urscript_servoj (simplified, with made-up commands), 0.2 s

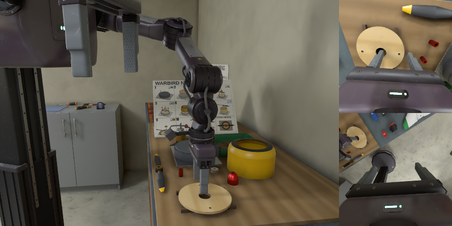R joints -22 134 26 119 -65 33 145, 420 -293 370, 0 0 -100, 0 -100 0, 110. L joints 77 7 -114 67 -62 -3 -4, 491 23 45, 0 0 -100, -40 92 0, 67. Torso joints 902. Base. Camera 592 -578 374, -29 93 -21, 95 30 -1
right: servoj([-0.3831, 2.3426, 0.4457, 2.0820, -1.1262, 0.5681, 2.5383])
right: rq_move(0)
left: servoj([1.3385, 0.1179, -1.9822, 1.1648, -1.0761, -0.0479, -0.0758])
left: rq_move(100)
set_torso([0.902])
set_base([0.000, 0.000, 0.0000])

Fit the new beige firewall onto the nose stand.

left: servoj([1.3257, 0.1087, -1.9848, 1.1406, -1.0691, -0.0477, -0.0745])
set_base([0.000, 0.000, -0.0001])
